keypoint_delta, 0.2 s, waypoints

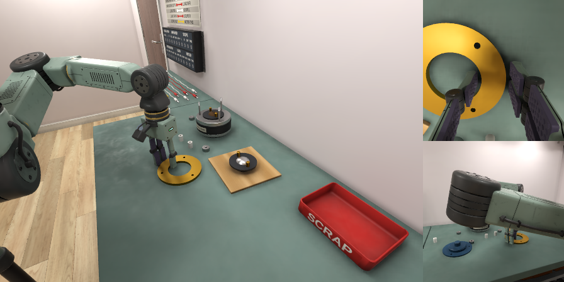R -155 383 499, 0 100 0, -85 0 52, 41. Base. Camera 403, -2 54 84, 100 4 0

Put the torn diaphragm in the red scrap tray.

R501462502503499498496500502 B500500501
